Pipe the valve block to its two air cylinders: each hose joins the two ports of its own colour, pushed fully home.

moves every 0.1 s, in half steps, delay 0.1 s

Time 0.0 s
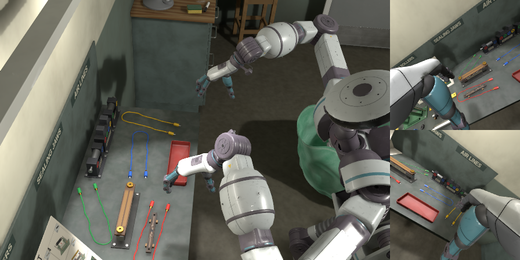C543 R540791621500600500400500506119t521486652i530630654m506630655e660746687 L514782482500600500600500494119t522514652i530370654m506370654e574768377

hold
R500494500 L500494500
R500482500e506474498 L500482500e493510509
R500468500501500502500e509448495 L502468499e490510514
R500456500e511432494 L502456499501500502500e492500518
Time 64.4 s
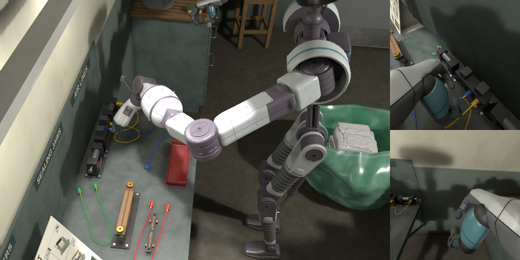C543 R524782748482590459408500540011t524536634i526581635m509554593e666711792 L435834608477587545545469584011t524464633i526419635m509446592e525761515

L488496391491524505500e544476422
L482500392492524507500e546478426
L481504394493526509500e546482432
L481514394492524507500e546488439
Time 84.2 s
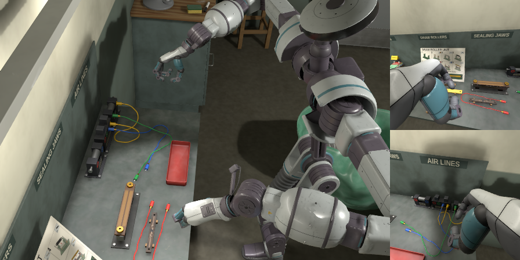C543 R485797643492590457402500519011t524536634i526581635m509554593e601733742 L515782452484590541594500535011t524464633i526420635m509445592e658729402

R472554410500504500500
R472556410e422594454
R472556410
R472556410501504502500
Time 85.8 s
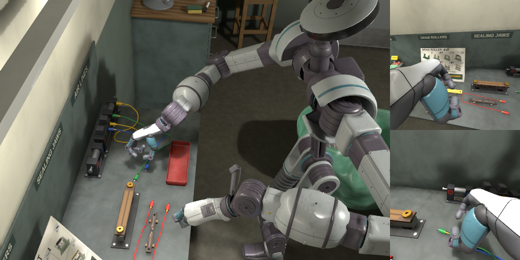C543 R460845569489590458404501527011t524536634i526581635m509554593e550799687 L515782452484590541594500535011t524464633i526420635m509445592e658729402

R496556484499502503500e507526478
R498542494499502503500
R499520498
R500506500
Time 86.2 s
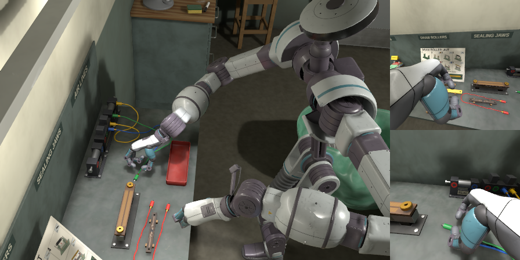C543 R459856566488590458404500528011t524536634i526581635m509554593e551805681 L515782452484590541594500535011t524464633i526420635m509445592e658729402

hold
hold
R493514492500502500500
R488528483500504500500
R486534479
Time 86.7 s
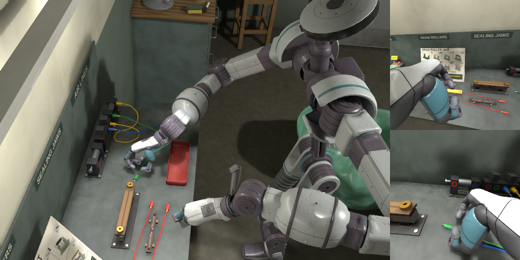C543 R458858565487590458404500529011t524536634i526581635m509554593e551806680 L515782452484590541594500535011t524464633i526420635m509445592e658729402

R488532483500502500500
R493528492
R499524498e501504491
R500518500e501502496
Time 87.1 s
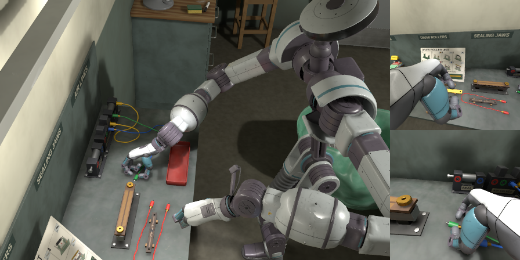C543 R456865562487590458405500531011t524536634i526581635m509554593e551809675 L515782452484590541594500535011t524464633i526420635m509445592e658729402

R500512500e501502496
R502512499t499499500e501504497
R500512500
hold
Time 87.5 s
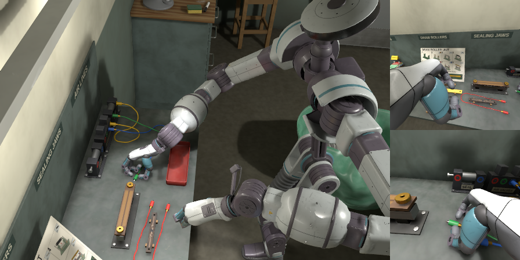C543 R456866562486590458405500531010t525537632i526580634m509554593e551809674 L515782452484590541594500535011t524464633i526420635m509445592e658729402

Ri500500501
Rt499500501i500499501
R500508500t499503501i500496501
R500504500
Rt499503501i500496501
Rt499503500i501495500
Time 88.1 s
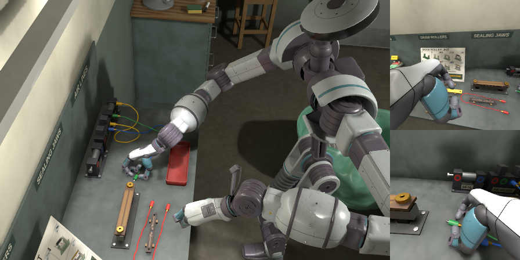C543 R456866563487590458405500531007t525539633i526577635m509554593e551809674 L515782452484590541594500535011t524464633i526420635m509445592e658729402

Ri501495500
R500502500t499503500i501495500
R500488500500502500500i500498500
R500470500t500508496i501491495m500500498
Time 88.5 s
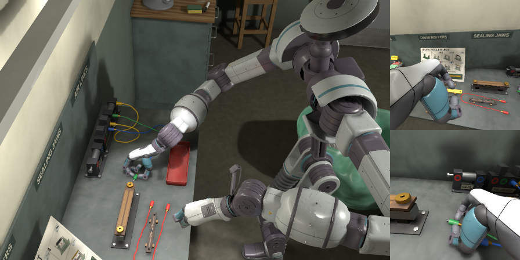C543 R456866563487590458405500531002t525540633i527572636m509554593e551809674 L515782452484590541594500535011t524464633i526420635m509445592e658729402

R499444498501506502500t502519490i503482488m500499496
R501428502503510503500t503517491i504483490e484484502
R502418506503516503500t502514494i502486493m500500496e482484498
R497416516504524505500t503517492i502484492m500500496e483488493
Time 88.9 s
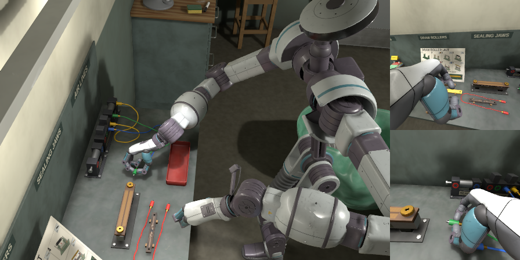C543 R456853563483590460407498536000t524542632i527570634m509553589e548807675 L515782452484590541594500535011t524464633i526420635m509445592e658729402

R490426536505538509500t503520490i504482490m500500496e489496487
R482446557508548510500t504523487i504480487m500500496e493504481
R480466569512554509500t504525485i505478485m500500496e493508475
R478482574513556508500t505528483i506475483m500500496e491508469
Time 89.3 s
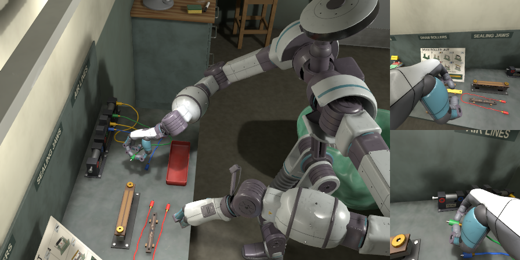C543 R453838573467590471422491561000t524542633i527570635m509554584e546807672 L515782452484590541594500535011t524464633i526420635m509445592e658729402

R474492575514556510500m500500497e489508464
R473500573515556507500m500501497e486508460
R473510573517556505500e484508455
R473514572517554505500e482506451
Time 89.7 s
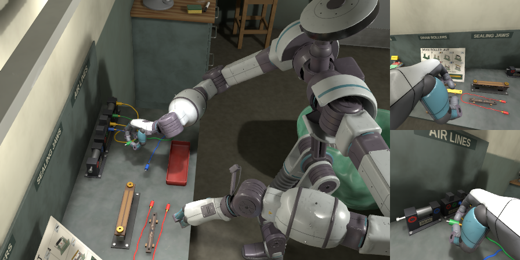C543 R447837590455589495453481586000t524543633i527570635m509554580e544808664 L515782452484590541594500535011t524464633i526420635m509445592e658729402

R474514563516548503500m500502499e483502453
R477516553513542502500e499522443
R475518549513540502500e531560410
R472530551513542502500e543570383
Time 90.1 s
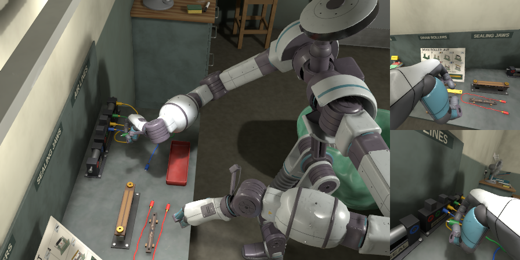C543 R443839602455588516480473594000t524543633i527570635m509556578e542810657 L515782452484590541594500535011t524464633i526420635m509445592e658729402

R466538546513542500500e525544380
R463542528513532500500e500514400
R464542513510522498500e484494427
R468534505506514500500
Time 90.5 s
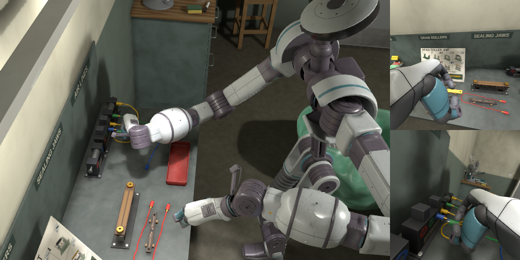C543 R436846612463586534506466594000t524543633i527570635m509556578e547820634 L515782452484590541594500535011t524464633i526420635m509445592e658729402

R475524503504510501500
R487516500
hold
Rt505526484i505477484
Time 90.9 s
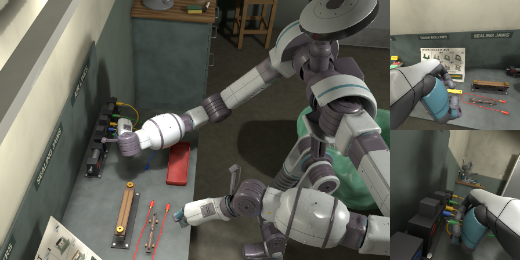C543 R431852613467585540513462592000t524543633i527570635m509556578e543817626 L515782452484590541594500535011t524464633i526420635m509445592e658729402

Rt504522487i504480487m500500498
R499500498501500502500t504519490i504483490m500501497
R492498496t503515492i502487492
R485496495501500502500t503513493i502489494m500500499
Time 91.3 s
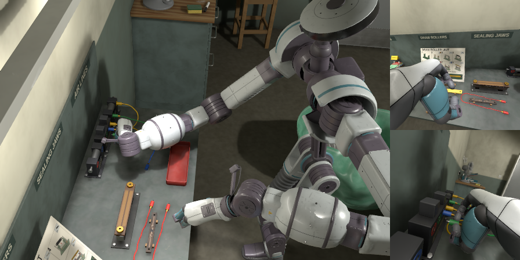C543 R431852613466585540513462592000t524543633i527570635m509557577e543817626 L515782452484590541594500535011t524464633i526420635m509445592e658729402

R483496493499502503500m500499501
R485498495499502503500
R489498498501500502500
R489500500t503513494m500500502
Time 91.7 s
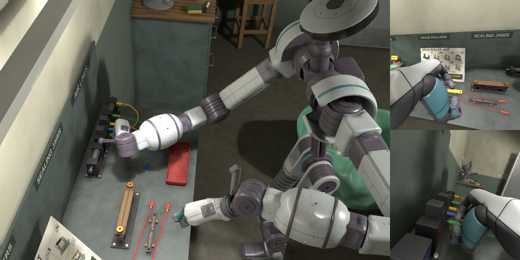C543 R427851612465585540515463592000t525542633i527570635m509556577e541814623 L515782452484590541594500535011t524464633i526420635m509445592e658729402

R491500499
R492498501
Rt503516492i503486492
Rt503519490i503483490
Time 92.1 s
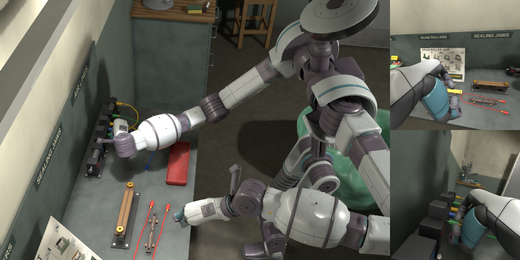C543 R426851612465584540515462591000t525543633i527570635m509556578e540814622 L515782452484590541594500535011t524464633i526420635m509445592e658729402

R496500499t504521488i504481488
Rt504524486i503478485
Rt505527483i504475482
hold
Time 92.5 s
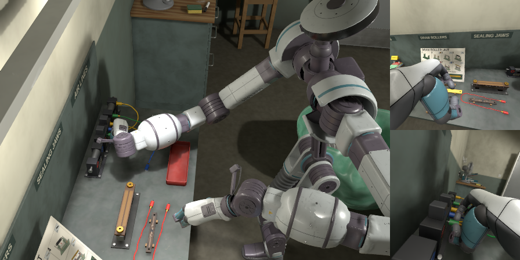C543 R426851612465584540515462591000t524543632i527570635m509556578e540814622 L515782452484590541594500535011t524464633i526420635m509445592e658729402

hold
hold
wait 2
R494500500
R489500500
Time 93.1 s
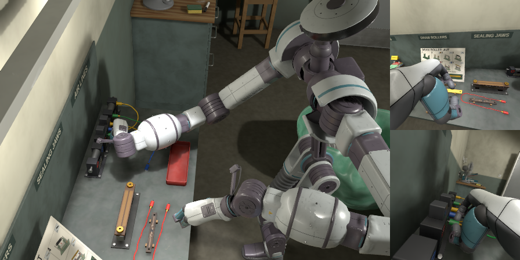C543 R426851612465584540515462591000t525543632i527570635m509556578e540814622 L515782452484590541594500535011t524464633i526420635m509445592e658729402

R485500499
R482500498
R482502498
R478502499t504526484i506474481
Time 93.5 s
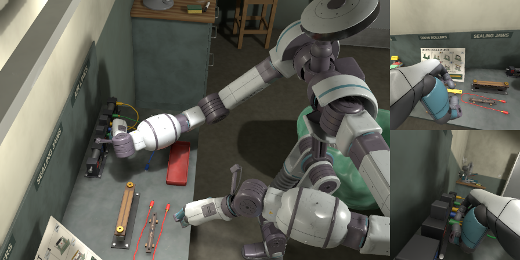C543 R425851612465584541515462591000t524544632i527571635m509556578e539813620 L515781452484590541594501535011t524464633i526420635m509445592e658729402

R476502498
R476502498
hold
hold
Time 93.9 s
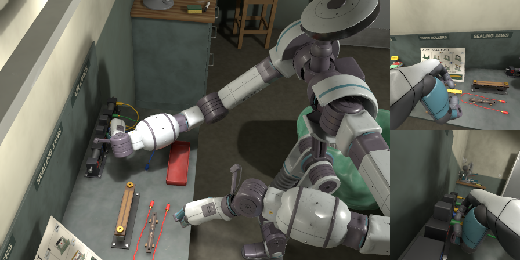C543 R423851612464584541515462591000t521544632i527571636m509556578e538812620 L515781452484590541594500535011t524464633i526420635m509445592e658729402

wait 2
R488502496t505520489i505479486
R492502496t502507497i502492496
R495502498t500499500i500499500
R497502499i500501500
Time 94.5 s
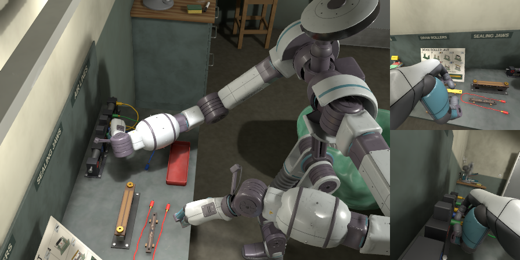C543 R423851612464584540515463592000t521544632i527572636m509556578e538812620 L515781452484590541594500535011t524464633i526420635m509445592e658729402

Rt500498500
hold
Rt500496500i500501500
Rt501493501i499506500m500499504
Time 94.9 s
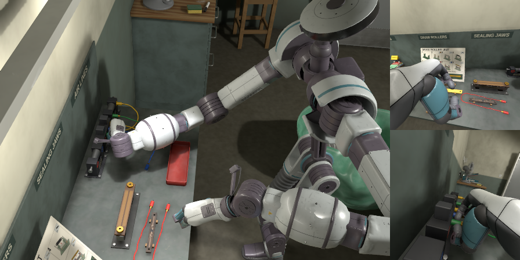C543 R423851612464584540515462591002t521543632i527574636m509556578e538812620 L515782452484590541594500535011t524464633i526420635m509445592e658729402

Rt502494501i499508499m500498509
R500500500t502496501i499508499m500498509
R502496499i500502500m500499509 L499502503t500501500i500499500
R515486495i500499500m500500506 L493514515500506500500
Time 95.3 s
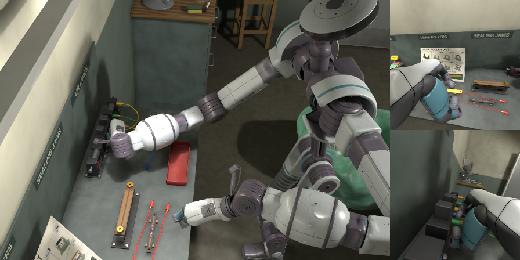C543 R423851612465584540515462591011t523537633i526582635m509554586e538812620 L515782452484590541594500535011t524464633i526420635m509445592e658729402

R528476490 L486530531500512500500
R536468487500498500500t501500500 L476546547500518500500
R540462492498494501500 L470558560500524500500
R548454510496482499500m500500501e533530573 L468566565500526500500
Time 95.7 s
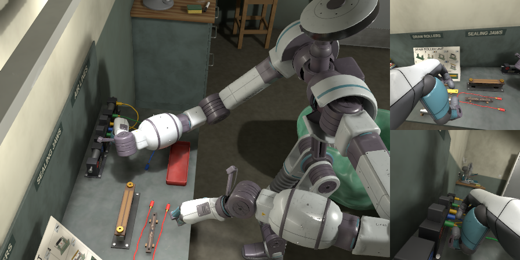C543 R428846610464584540514462592011t524536633i526581635m509554592e541815622 L512788458488590542596500528012t524465633i526419635m509445592e652729401

R556444533494470500500e550536609 L469566567500526500500
R564434549489462500500e574548610 L468564571500526500500
R568428554487456500500e597558586 L469566573498528501500
R569428556489454500500e605558568 L468570569499528503500
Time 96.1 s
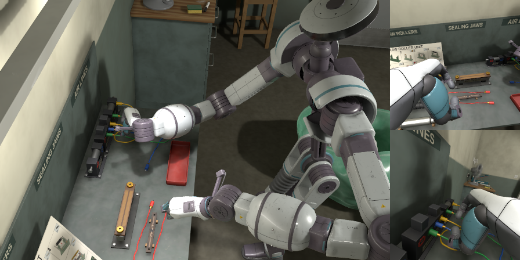C543 R441833615456586525492469595011t524536633i526581635m509554593e558826645 L505804475498590544600499505012t524465633i526419635m509445592e630732400

R567424557491454499500e592536579 L468570569501528502500
R566426559490454497500e575512601 L468570569500528500500
R565428562490454497500e565494615 L466570570500526500500
R565432564490454495500e562484618 L464570572500526500500
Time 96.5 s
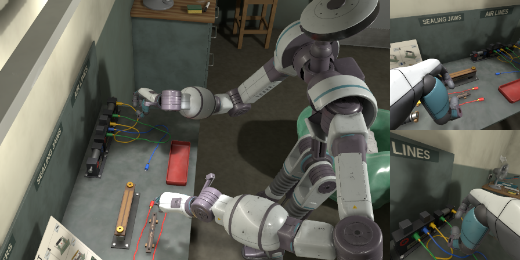C543 R454819624453588505463475590011t524536633i526581635m509554593e572831659 L500817488506590543599500487012t524465633i526419635m509445592e615735401

R564432564490454495500e561474616 L466568572500526500500
R562432565489452493500e561464616 L468568571500528500500
R560434566491452493500e563454615 L469568567500528500500
R560438572490452491500e566446612 L471570561500524500500
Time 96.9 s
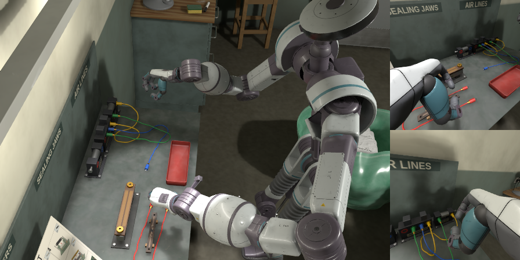C543 R468804637458589483435483574011t524536633i526581635m509554593e585826684 L493832504515590541594500467012t524465633i526419635m509445592e594742407

R558440577490452491500e570442605 L477570553499522503500
R557444581492452490500e570442594 L488568538499520503500
R553448583492452490500 L497564522500516500500
R548454579494456489500 L502552510500512500500
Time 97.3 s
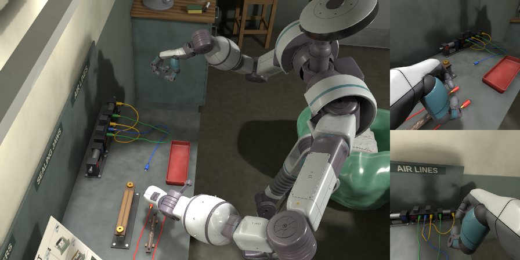C543 R483791653475590464410493543011t524536633i526581635m509554593e603811709 L489849516522590538586500449012t524465633i526419635m509445592e579754416

R542458570495462491500 L504540505500508500500
R532468552495470493500 L501522502501504502500
R520478537496480495500
R510488522499488496500 L500500500500500500500
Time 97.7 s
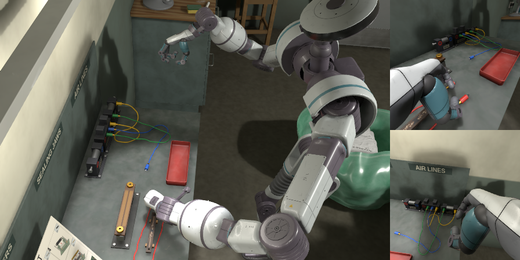C543 R492783665490590457402499519011t524536633i526581635m509554593e610804717 L490856517524590536583500444012t524465633i526419635m509445592e578758418

L500498500
hold
hold
R500500500 L508512510
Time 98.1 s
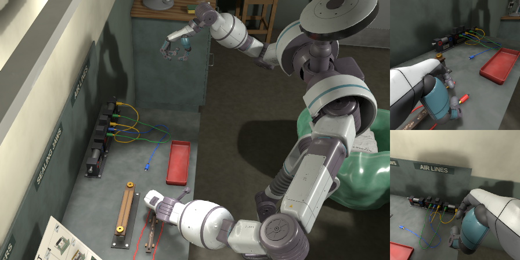C543 R493782667493590457401500516011t524536633i526581635m509554593e610803717 L490856517524590536583500445012t524465633i526419635m509445592e578758418

L517526517e493502505
L520534520
L512528515
L510528509
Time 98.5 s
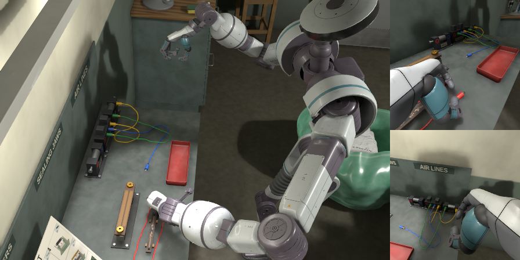C543 R493782667493590457401500516011t524536633i526581635m509554593e610803717 L493861520524590537583500445012t524465633i526419635m509445592e576760419

L503524503
L500518500
L500514500
L500508500
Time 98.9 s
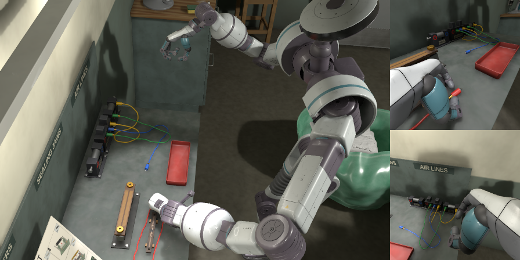C543 R493782667493590457401500516011t524536633i526581635m509554593e610803717 L493866521524590537583500445012t524465633i526419635m509445592e576762420

hold
hold
Lt500501501
Lt500499501i500502500
Lt499496501i500505500
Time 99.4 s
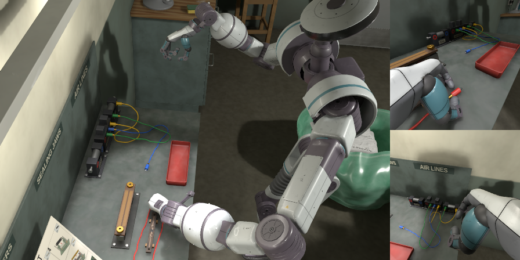C543 R493782667493590457401500516011t524536633i526581635m509554593e610803717 L493866521524590536583500445012t525465632i526419635m509445592e576762420

L500504500
Li500505500
Li500505500
Lt499498500i500505500
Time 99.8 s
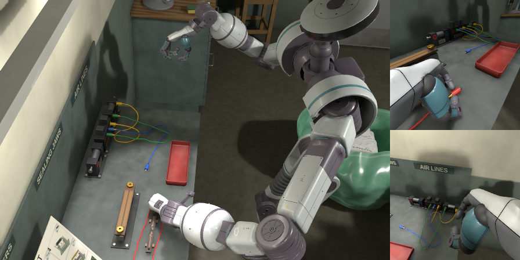C543 R493782667493590457401500516011t524536633i526581635m509554593e610803717 L494866520524590536583500445006t525462633i526425635m509445592e576762420

L500502500t499497500i500505500
L500488500t500496498i501504497
L499468496t501485493i503514491m500500497
L496442489t503477487i505521486m500501496e509464484
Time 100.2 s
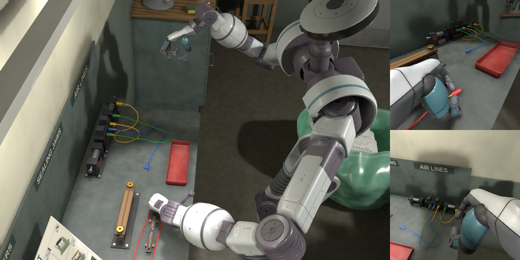C543 R493782667493590457401500516011t524536633i526581635m509554593e610803717 L494865521524590536583500445003t524460633i527429635m509445592e576762420

L497426480500498500500t502481490i503517490
L495414474499496498500t502482491i503516492m500500496
L494408470499496498500t501485493i502513494m500500496
L493404469499496498500t502482491i501515492m500500496e528452477
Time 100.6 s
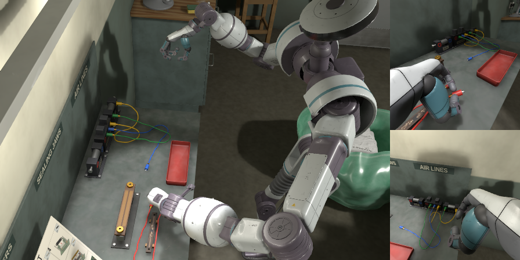C543 R493782667493590457401500516011t524536633i526581635m509554593e610803717 L492848516524590537584500446001t525459633i529430635m509446587e581751414

L495404470t503480489i502518489m500500496e527452480
L494404470499498498500t504477487i504521486m500500496e527456482
L494406470499496498500t504474484i505523484m500500496e528462483
L493404469t505471482i506525482e526464484
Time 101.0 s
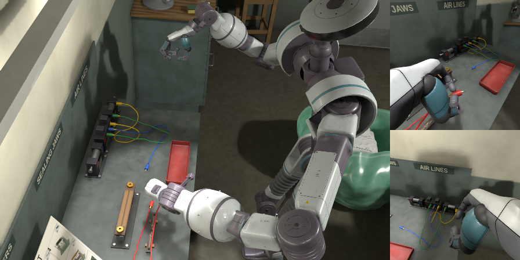C543 R493782667493590457401500516011t524536633i526581635m509554593e610803717 L491827509523590537586499449001t524459634i527430635m509446582e588741410

L493404469499496498500t505474485i505522485m500499497e525466487
L494406470499496498500t504478487i504519487m500499497e523468487
L491400476499496498500t503482489i503516490e520468491
L491404488499492496500i503515491m500499499e511468494
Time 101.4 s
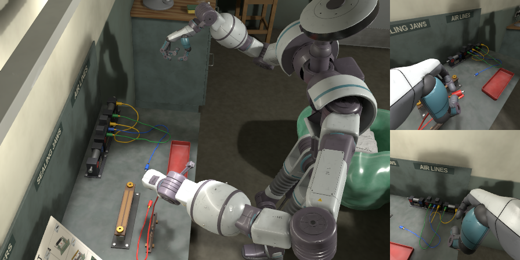C543 R493782667493590457401500516011t524536633i526581635m509554593e610803717 L489809503522590537587499451001t523459634i527430635m509445578e592736407

L486402509499486496500e500464500
L484422544498478494500t502486492i501513492
L480440575496470495500t502484492i501515491
L482470598495468493500t503482490i502517488m500500501
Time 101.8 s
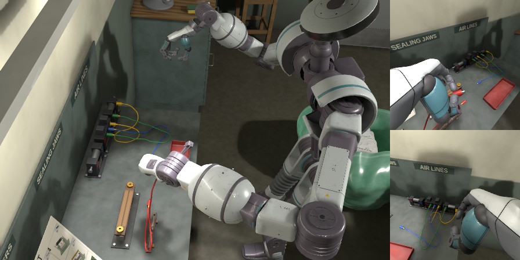C543 R493781667493590457401500516011t524536633i526581635m509554593e610803717 L486787508520590538593495463001t524459633i529430636m509444577e589727408

L484486608495468493500t504478488i504520487e425474534
L484498610497466492500t505475486i505522485e417474541
L484500610497466492500t506473483i506524482e411480549
L484500610497468492500t506472482i506525481e406486557
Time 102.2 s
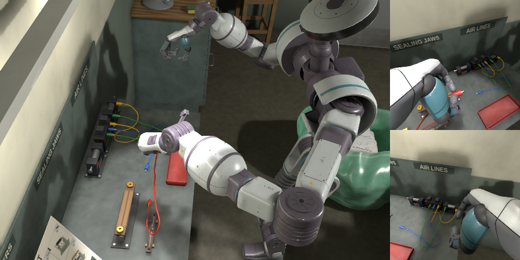C543 R493782667493590457401500516011t524536633i526581635m509554593e610803717 L483785530516590540599488487001t523459633i527430636m509444578e572722417

L484498610500468494500e403488567
L484502610499466492500e403490573
L484500610499466492500e403490584
L483502611500466494500e404490594
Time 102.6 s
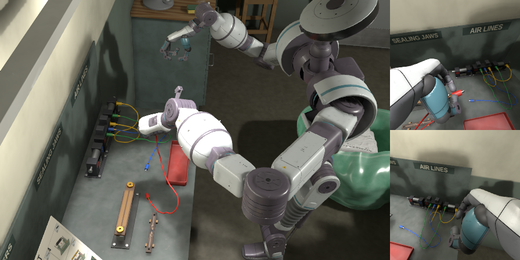C543 R493782667493590457401500516011t524536633i526581635m509554593e610803717 L480785551512590542598483508001t524459634i527430635m509444578e557720429

L481514607499464492500e405498602
L473524603501460491500e410506609
L467536597503458490500e417514613
L460552584503456490500e429526611
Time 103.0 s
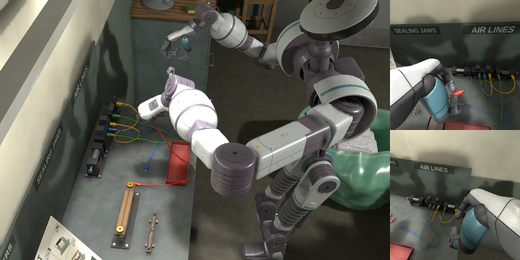C543 R493782667493590457401500516011t524536633i526581635m509554593e609803718 L475788576505589545589476538001t524459634i527430635m509444578e533721456

L454564572503454490500e441538606
L448574557505452490500e452548596
L447584542505454490500e463556586
L446592528505456492500e471562574
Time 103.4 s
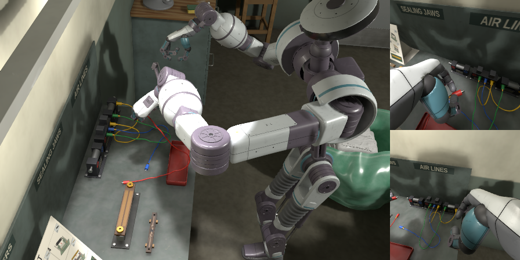C543 R493782667493590457401500516011t524536633i526581635m509554593e610803717 L464802591497588548569468564001t524459634i527430635m509444578e522731478

L446592522506458494500e480562567
L447596517506458494500e485566565
L444594516507458495500e490566565
L444594516509458495500e495566568
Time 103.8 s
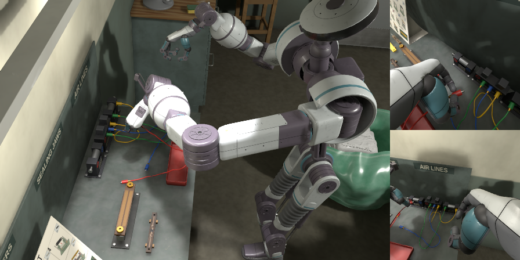C543 R493782667493590457401500516011t524536633i526581635m509554593e609803717 L452822597487586549544461581001t524459634i527430635m509444578e519744492

L447594517509458495500e497566569
L450584514508460497500e499558568
L453576511508464497500e502552563
L457558505506470500500
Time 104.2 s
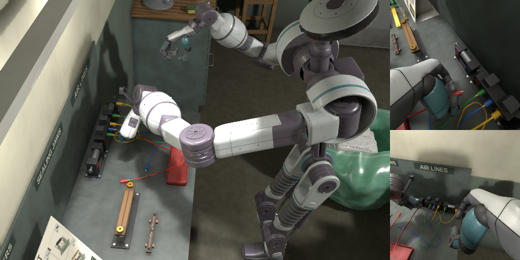C543 R493782667493590457401500516011t524536633i526581635m509554593e609803717 L441841601476584548517454587001t524459634i527430635m509444578e519757507

L462544501504476501500
L468534499504480501500
L474526499504484501500
L487518498
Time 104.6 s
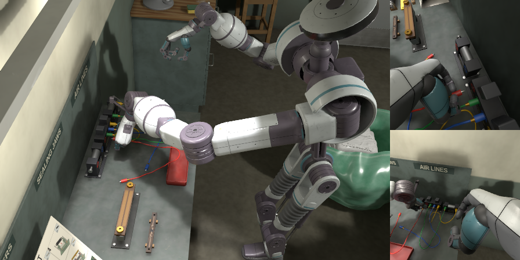C543 R493782667493590457401500516011t524536633i526581635m509554593e609803717 L433850602468582547501451587001t524459634i527430635m509444578e520763516

Lt505473482i505524483
Lt505476485i504521486m500499499
L500500500t504480488i503517489m500499497
Lt504484490i502514491
